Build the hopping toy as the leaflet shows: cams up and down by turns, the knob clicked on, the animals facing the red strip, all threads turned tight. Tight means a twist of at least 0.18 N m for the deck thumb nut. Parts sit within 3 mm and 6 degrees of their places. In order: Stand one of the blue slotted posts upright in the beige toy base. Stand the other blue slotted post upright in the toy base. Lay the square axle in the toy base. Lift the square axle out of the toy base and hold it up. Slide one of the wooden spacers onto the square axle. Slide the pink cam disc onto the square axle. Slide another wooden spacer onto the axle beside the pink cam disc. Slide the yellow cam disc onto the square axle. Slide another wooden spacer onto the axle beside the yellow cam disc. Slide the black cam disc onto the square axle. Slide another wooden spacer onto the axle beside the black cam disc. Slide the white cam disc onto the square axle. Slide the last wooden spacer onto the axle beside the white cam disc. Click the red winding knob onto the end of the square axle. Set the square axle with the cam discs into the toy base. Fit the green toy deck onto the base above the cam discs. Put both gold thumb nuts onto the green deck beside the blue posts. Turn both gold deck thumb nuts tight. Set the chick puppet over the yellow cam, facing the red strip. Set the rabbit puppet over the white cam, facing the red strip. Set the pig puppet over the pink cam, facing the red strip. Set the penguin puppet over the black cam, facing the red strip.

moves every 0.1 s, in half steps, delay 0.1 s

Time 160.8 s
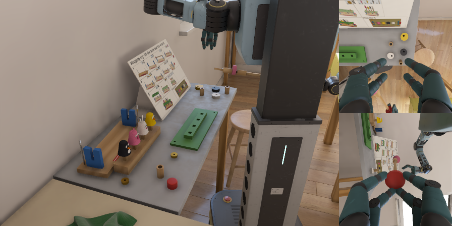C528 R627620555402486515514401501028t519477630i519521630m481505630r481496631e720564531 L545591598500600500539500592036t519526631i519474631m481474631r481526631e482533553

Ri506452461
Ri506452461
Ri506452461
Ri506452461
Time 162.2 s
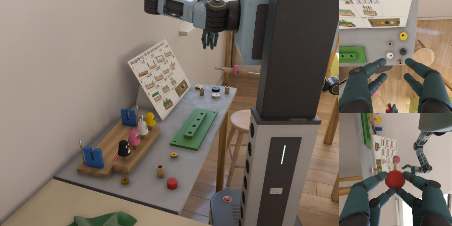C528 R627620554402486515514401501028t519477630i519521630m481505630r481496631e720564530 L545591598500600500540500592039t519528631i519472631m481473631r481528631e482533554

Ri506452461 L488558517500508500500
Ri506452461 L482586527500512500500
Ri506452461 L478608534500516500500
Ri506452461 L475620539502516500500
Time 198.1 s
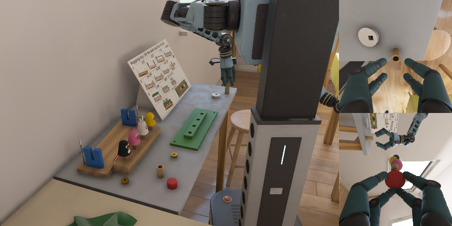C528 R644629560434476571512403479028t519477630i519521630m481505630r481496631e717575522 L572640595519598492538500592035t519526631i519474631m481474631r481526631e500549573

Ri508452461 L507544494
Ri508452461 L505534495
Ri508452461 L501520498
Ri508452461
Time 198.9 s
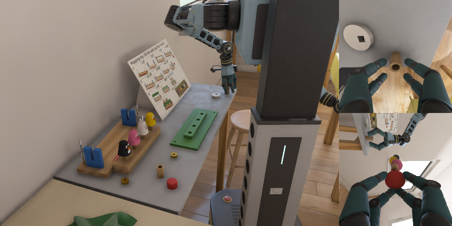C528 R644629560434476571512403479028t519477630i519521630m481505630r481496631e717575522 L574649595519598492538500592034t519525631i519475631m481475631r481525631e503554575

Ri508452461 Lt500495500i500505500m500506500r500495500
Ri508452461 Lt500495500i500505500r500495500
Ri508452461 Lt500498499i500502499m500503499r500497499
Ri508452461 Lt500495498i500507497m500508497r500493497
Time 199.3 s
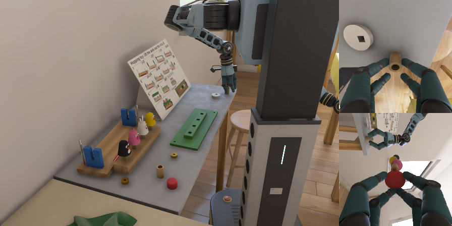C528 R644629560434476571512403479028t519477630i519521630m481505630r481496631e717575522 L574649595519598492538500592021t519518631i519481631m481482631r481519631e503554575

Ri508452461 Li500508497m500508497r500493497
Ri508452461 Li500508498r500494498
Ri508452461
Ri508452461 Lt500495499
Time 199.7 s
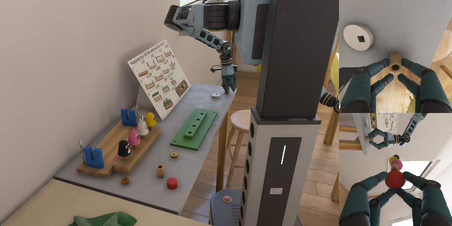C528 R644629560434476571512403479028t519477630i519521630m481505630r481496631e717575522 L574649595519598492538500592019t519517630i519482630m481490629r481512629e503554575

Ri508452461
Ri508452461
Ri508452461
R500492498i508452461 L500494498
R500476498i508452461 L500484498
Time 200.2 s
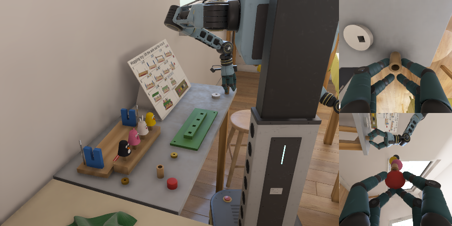C528 R644629560434476571512403479028t519477630i519521630m481505630r481496631e717575522 L574649595519598492538500592018t519517631i519482631m481491628r481510628e503554575

R500450498i508452461 L498466500500498498500
R500416498i508452461 L497444503497494497500
R500388498i508452461 L494434508490478492500e474468488
R499372496i508452461 L489438513475444484500
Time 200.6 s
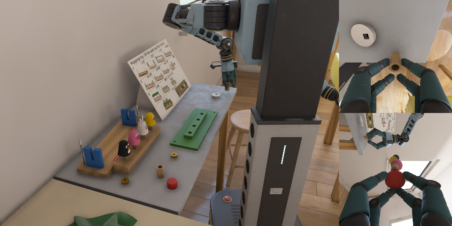C528 R644619560434477572511403479028t519477630i519521630m481505630r481496631e720569520 L574642595521598492536500593018t519517631i519482631m481491628r481510628e501552574

R499376496502498501500i508452461 L484450518459416477500
R501402496i508452461 L481460521444400475500
R505444495502494501500i508452461 L480464526436396475500
R511494495502492501500i508452461 L480466528428398477500
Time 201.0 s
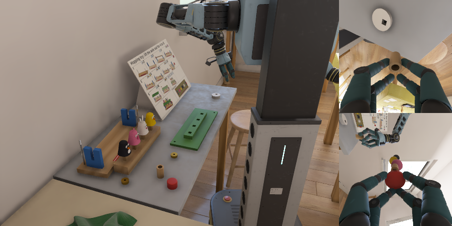C528 R644600560434477571511403480028t519477630i519521630m481505630r481496631e725552513 L571633598539590482489523597018t519517631i519482631m481491628r481510628e494550569

R515532494502490501500i508452461 L482466527421404481500
R515554492502488501500i508452461 L482466527414410485500
R512564491500488502500i508452461 L482464527408416486500
R508566490500488502500i508452461 L482464527404422489500
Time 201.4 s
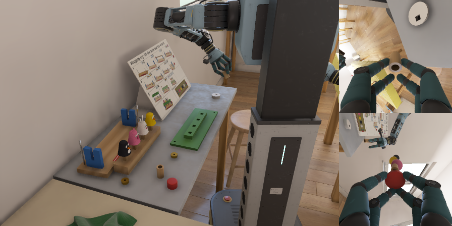C528 R647605559429476567513403480028t519477630i519521630m481505630r481496631e725552513 L569627603562573472447566554018t519517631i519482631m481491628r481510628e491554565

R505568488500488500500i508452461 L482466525399428490500
R501568487500488500500i508452461e486552533 L484468525395436493500
R497568486500488500500i508452461 L485470522400446494500
R495566487500488500500i508452461 L490476517420462495500
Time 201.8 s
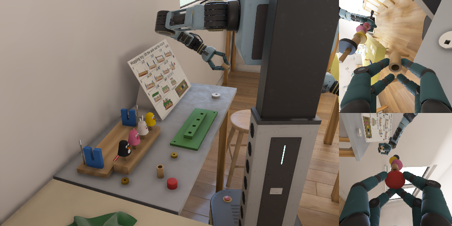C528 R647617557425476561515403481028t519477630i519521630m481505630r481496631e723561517 L566620608580549466443580482018t519517631i519482631m481491628r481510628e492557565

R491566488500490500500i508452461 L492484510446478497500
R487566489500490500500i508452461 L497492503471490499500
R486558493500490500500i508452461
R487544499500492500500i508452461
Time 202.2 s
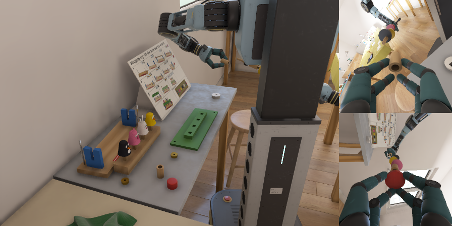C528 R646629555421476556517403482028t519477630i519521630m481505630r481496631e719571522 L565618610586536464449570450018t519517631i519482631m481491628r481510628e495560567

R490530502500494500500i508452461
Ri508452461
Ri508452461
R498500499i508452461
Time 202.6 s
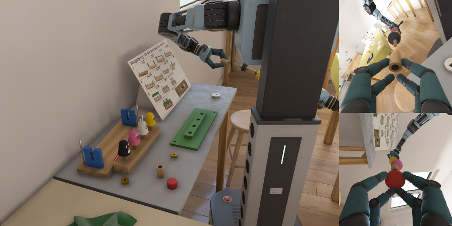C528 R644634556419476553517403482028t519477630i519521630m481505630r481496631e716576525 L565618610586536463449569449018t519517631i519482631m481491628r481510628e495560567

Ri508452461
Ri508452461
Ri508452461
Ri508452461
Ri508452461
Ri508452461
Ri508452461
Ri508452461
Ri508452461
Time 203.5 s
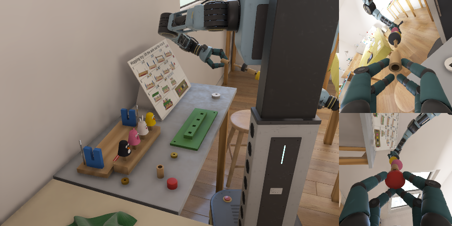C528 R644634556419476553517403482028t519477630i519521630m481505630r481496631e716576525 L565618610586536463449569449018t519517631i519482631m481491628r481510628e495560567

Ri508452461
Ri508452461 L501498496
Ri508452461 L505498488
Ri508452461 L513496478
Ri508452461 L521496470e488490493
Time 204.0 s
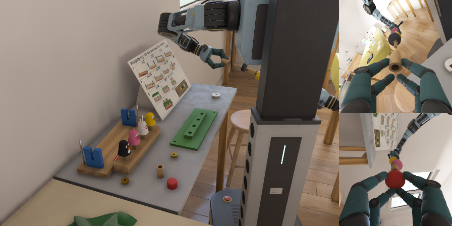C528 R644634556419476553517403482028t519477630i519521630m481505630r481496631e716576525 L565618609586536463449569449018t519517631i519482631m481491628r481510628e495560567

Ri508452461 L525496467e487490491
Ri508452461 L524500471e493494496
Ri508452461 L527504477
Ri508452461 L533508475
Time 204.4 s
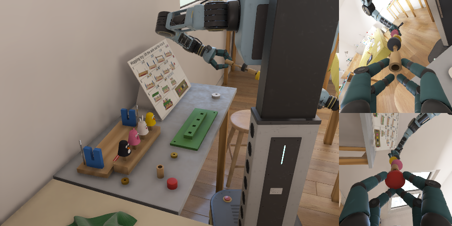C528 R644634555419476553517403482028t519477630i519521630m481505630r481496631e716576525 L570617604586536463449569449018t519517631i519482631m481491628r481510628e493558565

Ri508452461 L540510471
Ri508452461 L546512468
Ri508452461 L547512467
Ri508452461 L547512467
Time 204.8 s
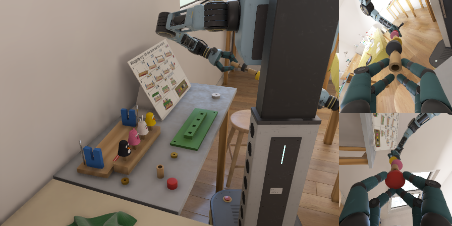C528 R644634556419476553517403482028t519477630i519521630m481505630r481496631e716576525 L577619600586536463449569449018t519517631i519482631m481491628r481510628e493559566

Ri508452461 L544510468
Ri508452461 L535508475
Ri508452461 L524506482
Ri508452461
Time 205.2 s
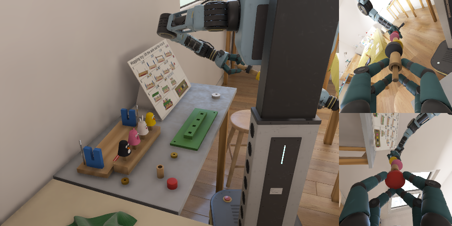C528 R644634556419476553517403482028t519477630i519521630m481505630r481496631e716576525 L585621595586536463449569449018t519517631i519482631m481491628r481510628e494561566

Ri508452461
Ri508452461
Ri508452461
Ri508452461
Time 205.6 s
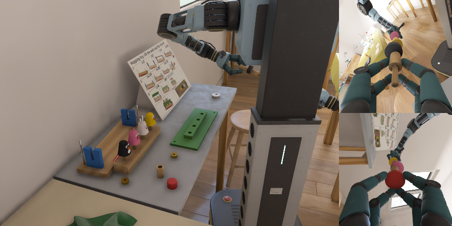C528 R644634556419476553517403482028t519477630i519521630m481505630r481496631e716576525 L586622594586536463449569449018t519517631i519482631m481491628r481510628e495561566

Ri508452461 Lt500497499i500505499
Ri508452461 Lt500499500i500501500
Ri508452461 Lt500502500i500498500m500498500r500502500
Ri508452461 Lt500504500i500496500m500496500r500504500
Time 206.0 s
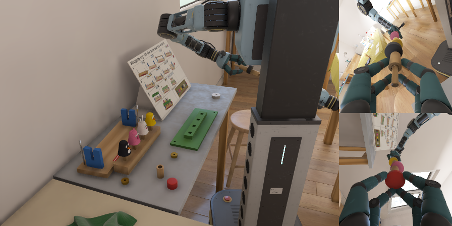C528 R644634556419476553517403482028t519477630i519521630m481505630r481496631e716576525 L586622594586536463449569449020t519518631i519481631m481491628r481510628e495561566

Ri508452461 Lt500508500i500492500m500489501r500510501
Ri508452461 Li500494500m500488502r500511502
Ri508452461 Lm500489502r500510502
Ri508452461 Lm500493502r500507502
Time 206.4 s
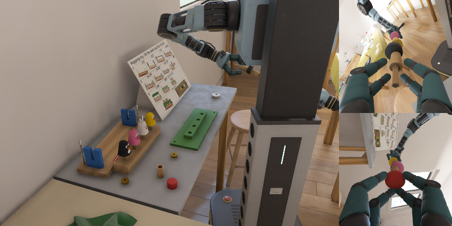C528 R644634556419476553517403482028t519477630i519521630m481505630r481496631e716576525 L586622594586536463449569449034t519525631i519475631m481481630r481520630e495561566

Ri508452461 L498498499t500507500i500492500m500488501r500512501
Ri508452461 L490496502t500507500
Ri508452461 L480494511i500494500
Ri508452461 L461490524
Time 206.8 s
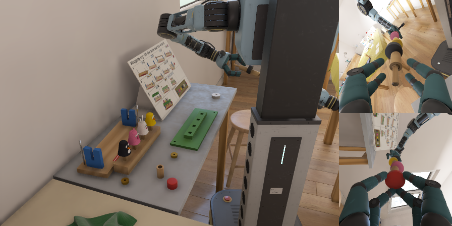C528 R644634556419476553517403482028t519477630i519521630m481505630r481496631e716576525 L585621595586536463449569449047t519532631i519469631m481469631r481531631e494561566

Ri508452461 L442484533502500501500
Ri508452461 L425478539510502508500
Ri508452461 L419478529523506519500
Ri508452461 L416486501544516534500
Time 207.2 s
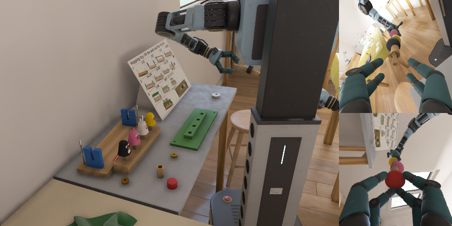C528 R644634556419476553517403482028t519477630i519521630m481505630r481496631e716576525 L574619601584540464447570452049t519533631i519467631m481468631r481533631e492559565

Ri508452461 L422500468558524549500
Ri508452461 L432518445567532560500
Ri508452461 L447538435566538564500
Ri508452461 L461556436562544567500
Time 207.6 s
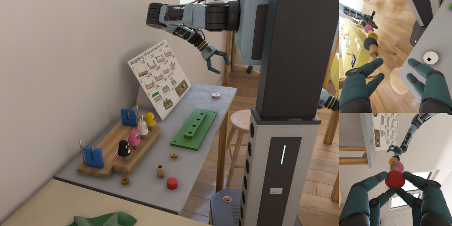C528 R644634555419476553517403482028t519477630i519521630m481505630r481496631e716576525 L561621596563573473422561484049t519533631i519467631m481467631r481533631e484548558

Ri508452461 L471570443558546568500
Ri508452461e498502500 L481580455552548567500e528500538
Ri508452461 L488576470543546563500e542520551
Ri508452461 L496562483531536550500e543534549
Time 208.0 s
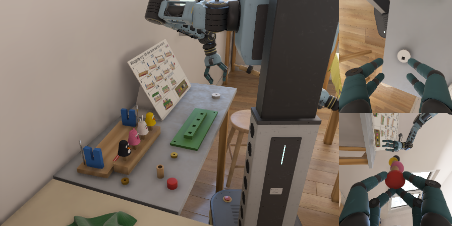C528 R644634556419476553517403482028t519477630i519521630m481505630r481496631e716576525 L554634587521597490406523523049t519533631i519467631m481467631r481533631e483543558

Ri508452461 L499542490521524536500e536536536
Ri508452461 L500524494e519520520
Ri508452461 Le511508510
Ri508452461 L501502496502502501500
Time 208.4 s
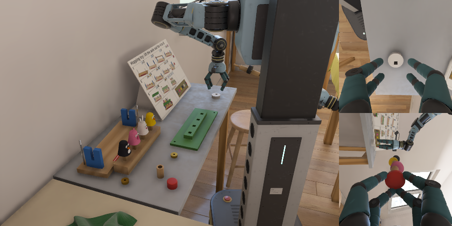C528 R644634556419476553517403483028t519477630i519521630m481505630r481496631e716576525 L554641586501600500407501538049t519533631i519467631m481467631r481533631e490549564

Ri508452461
Ri508452461
Ri508452461
Ri508452461
Ri508452461
Ri508452461
Ri508452461
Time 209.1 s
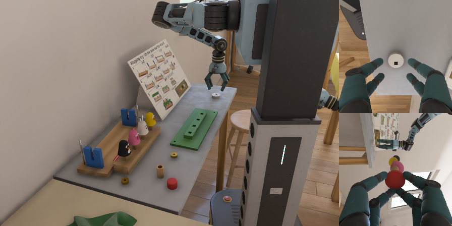C528 R644634556419476553517403482028t519477630i519521630m481505630r481496631e716576525 L554642585500600500408500538049t519533631i519467631m481467631r481533631e490549565

Ri508452461
Ri508452461 L498504499
Ri508452461 L498514499
Ri508452461 L498528499
Ri508452461 L498542499
Ri508452461 L498548499
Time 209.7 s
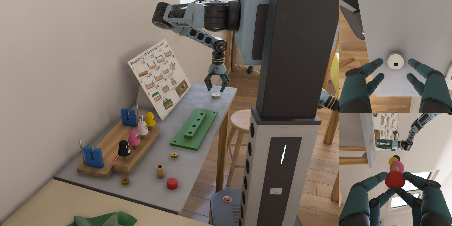C528 R644634555419476553517403482028t519477630i519521630m481505630r481496631e716576525 L554644585500600500408500538049t519533631i519467631m481467631r481533631e491550565

Ri508452461 L500546498500500500500
Ri508452461 L500534498t500491500i500510500m500509500r500491500
Ri508452461 L500520498t500488500i500512500m500512500r500488500e504520499
Ri508452461 Lt500488500i500512500m500512500r500488500
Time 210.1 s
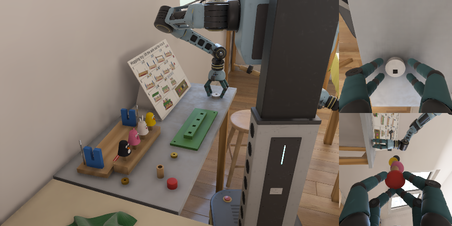C528 R644634556419476553517403483028t519477630i519521630m481505630r481496631e716576525 L553652585500600500408500538046t519531631i519469631m481469631r481531631e493554567

Ri508452461 Lt500497499i500505499m500505499r500495499
Ri508452461 Lt500494498i500511497m500511497r500490497
Ri508452461 Lt500489496i500517494m500517494r500483494
Ri508452461 L500494498t500488496i500518493m500518493r500482493
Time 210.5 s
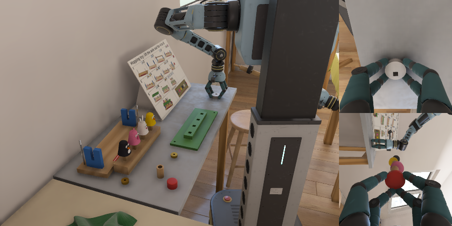C528 R644634555419476553517403482028t519477630i519521630m481505630r481496631e716576525 L553653585500600500408500538026t519522631i519479631m481478631r481522631e493556566

Ri508452461 L500484498r500483494
Ri508452461 L500466500500502500500m500516494
Ri508452461 L501442504498504499500
Ri508452461 L504428507493518489500
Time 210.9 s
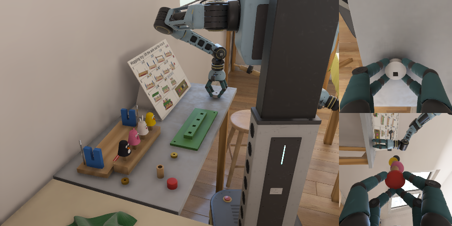C528 R644634556419476553517403482028t519477630i519521630m481505630r481496631e716576525 L553650585500600500408500538023t519520630i519480630m481481630r481520630e492554566

Ri508452461 L506428515486546468500
Ri508452461 L508436523481570449500
Ri508452461 L512442530482584436500
Ri508452461 L515442533488588429500
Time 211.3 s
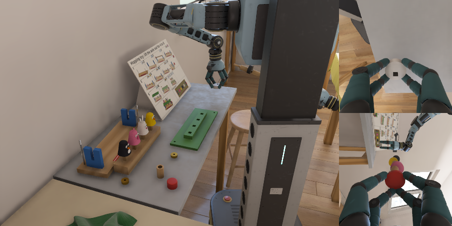C528 R644634555419476553517403482028t519477630i519521630m481505630r481496631e716576525 L555638587514599491420517557023t519520630i519480630m481481630r481520630e486550561

Ri508452461 L517442535497586422500
Ri508452461 L517444533504582417500
Ri508452461 L517444533512578410500
Ri508452461 L516444531518572407500
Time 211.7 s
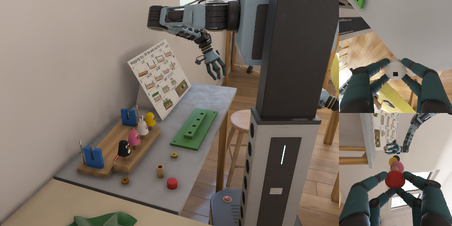C528 R644634556419476553517403483028t519477630i519521630m481505630r481496631e716576525 L558628593546584471473545585023t519520630i519480630m481481630r481520630e485552558

Ri508452461 L516446531523564403500
Ri508452461 L518446531528556400500
Ri508452461 L519448528532546399500
Ri508452461 L518452524532536405500
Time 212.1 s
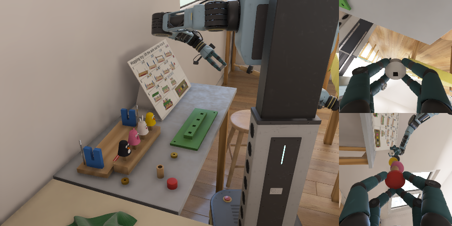C528 R644634556419476553517403483028t519477630i519521630m481505630r481496631e716576525 L561618599571554455533531589023t519520630i519480630m481481630r481520630e489559561

Ri508452461 L515464517527524425500e541536525
Ri508452461 L509476510518514448500e534528520
Ri508452461 L505488505510508473500
Ri508452461
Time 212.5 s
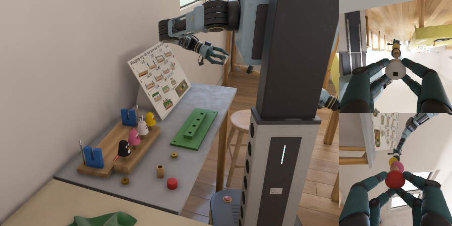C528 R644634556419476553517403483028t519477630i519521630m481505630r481496631e716576525 L564610603582525449554494584023t519520630i519480630m481481630r481520630e495566565

Ri508452461
Ri509452461
Ri509452461
Ri509452461
Ri509452461
Ri509452461
Ri509452461
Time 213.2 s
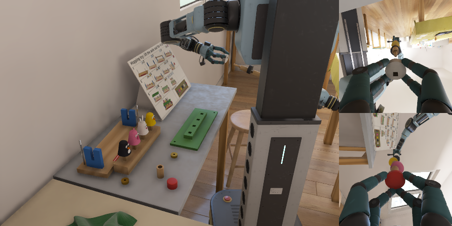C528 R644634556419476553517403482028t519477630i519521630m481505630r481496631e716576525 L565610604582522448555491583023t519520630i519480630m481481630r481520630e497567565

Ri509452461
Ri509452461
Ri509452461
Ri509452461
Ri509452461 L501500496
Ri509452461 L505506495
Ri509452461 L512514491500500498500
Ri509452461 L523526484498500499500
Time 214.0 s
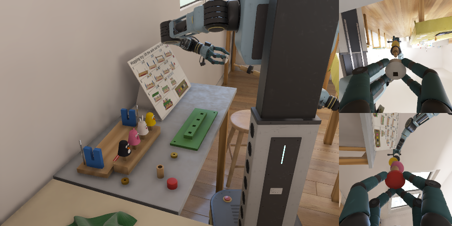C528 R644634556419476553517403482028t519477630i519521630m481505630r481496631e716576525 L565610603582522448555491583023t519520630i519480630m481481630r481520630e497567565

Ri509452461 L528534481
Ri509452461 L530532480t499490497i501517494m501515495r501483494
Ri509452461 L529524482498500500500
Ri509452461 L524514482i501517494m501515495r501483494
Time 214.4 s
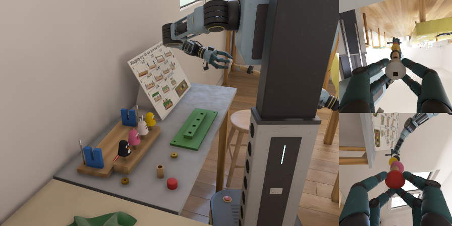C528 R644634556419476553517403482028t519477630i519521630m481505630r481496631e716576525 L570616601582521447555491583023t519520630i519480630m481481630r481520630e498570565

Ri509452461 L524510482i501517494m501516495r501483494
Ri509452461 L530508478i501517494m501516495r501484494
Ri509452461 L537510474i501517494m501516494r501484494
Ri509452461 L542510469i501517494m501516494r501484494
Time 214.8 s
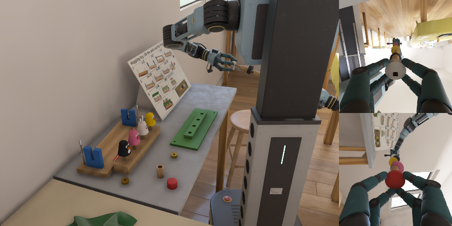C528 R644634556419476553517403482028t519477630i519521630m481505630r481496631e716576525 L575618597582521447555492583023t519520630i519480630m481481630r481520630e499572565

Ri509452461 L540510471i501517494m501516494r501484494
Ri509452461 L531508478i501517494m501516494r501484494
Ri509452461 L521504484i501517494m501516494r501484494
Ri509452461 Li501517494m501516494r501484494
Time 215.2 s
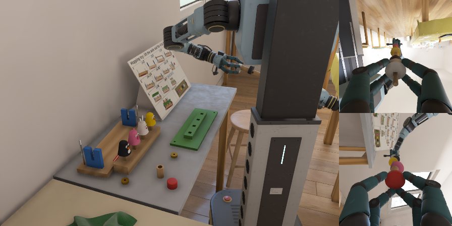C528 R644634556419476553517403482028t519477630i519521630m481505630r481496631e716576525 L582620593582521447555492583023t519520630i519480630m481481630r481520630e500573564

Ri509452461 L503500495i501517494m502516494r501484494
Ri509452461 Li502517494m502516494r502484494
Ri509452461 Li502517494m502516494r502484494
Ri509452461 Li502517494m502516494r502484494
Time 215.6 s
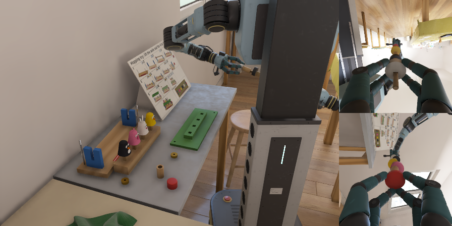C528 R644634556419476553517403482028t519477630i519521630m481505630r481496631e716576525 L583620593582521447555492583023t519520630i519480630m481481630r481520630e500574564

Ri509452461 Lt499494499i501510497m501510497r501490497
Ri509452461 Lt500499500i500502500m500502500r500498500
Ri509452461 Lt500502500i500498500m500498500r500502500
Ri509452461 Lt500503500i500496500m500496500r500503500
